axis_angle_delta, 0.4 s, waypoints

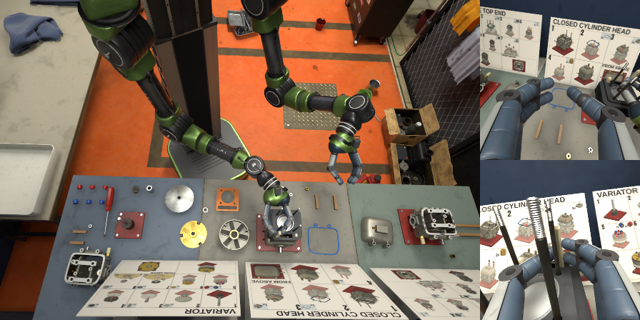R 685 -38 175, 87 -49 1, -49 -87 -2, 5, tips 0 -11 144, 12 10 146, -12 11 146. L 656 224 261, 85 -33 -41, -37 -93 -1, 18, tips 0 18 146, 12 -17 147, -12 -17 146. Base. Camera 740 -253 1080, -34 23 -91, 48 88 4

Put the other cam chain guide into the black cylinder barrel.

right position: 0.0 0.0 -0.6; gripper: 0.0; thumb: 0.0 0.3 -0.1; index: 0.0 -0.3 -0.1; middle: 0.0 -0.2 -0.1
left position: 0.0 -0.1 0.0; rotation: -0.64 -0.76 0.06 0.5; gripper: 1.8; thumb: 0.0 0.0 0.0; index: 0.0 0.0 0.0; middle: 0.0 0.0 0.0
base: 0.0 -0.1 0.0
